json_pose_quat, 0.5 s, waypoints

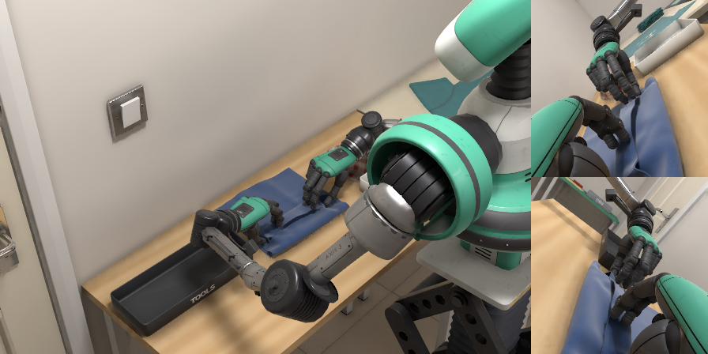R 453 -24 30, 4 45 -89, 9 89 45, 40, tips 14 19 124, 24 74 125, 6 74 126, -10 40 66, -21 39 60. L 466 131 30, 5 -46 -89, -9 88 -46, 40, tips 15 -20 124, 24 -74 125, 6 -74 125, -10 -40 66, -22 -39 59. Base. Camera -501 1024 1227, 58 -53 -62, -69 -72 -3
{"right": {"position": [0.453, -0.024, 0.030], "rotation": [0.011, 0.048, 0.971, 0.234], "gripper": 0.040, "thumb": [0.014, 0.019, 0.124], "index": [0.024, 0.074, 0.125], "middle": [0.006, 0.074, 0.126], "ring": [-0.010, 0.040, 0.066], "little": [-0.021, 0.039, 0.060]}, "left": {"position": [0.466, 0.131, 0.030], "rotation": [0.015, -0.049, 0.971, -0.235], "gripper": 0.040, "thumb": [0.015, -0.020, 0.124], "index": [0.024, -0.074, 0.125], "middle": [0.006, -0.074, 0.125], "ring": [-0.010, -0.040, 0.066], "little": [-0.022, -0.039, 0.059]}, "base": [0.000, 0.000, 0.000]}

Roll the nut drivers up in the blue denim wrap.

{"right": {"position": [0.464, -0.024, 0.029], "rotation": [0.008, 0.048, 0.972, 0.231], "gripper": 0.041, "thumb": [0.014, 0.018, 0.124], "ring": [-0.010, 0.040, 0.065]}, "left": {"position": [0.475, 0.132, 0.029], "rotation": [0.016, -0.048, 0.971, -0.235], "gripper": 0.042, "thumb": [0.014, -0.017, 0.124], "ring": [-0.010, -0.040, 0.065], "little": [-0.021, -0.040, 0.059]}}
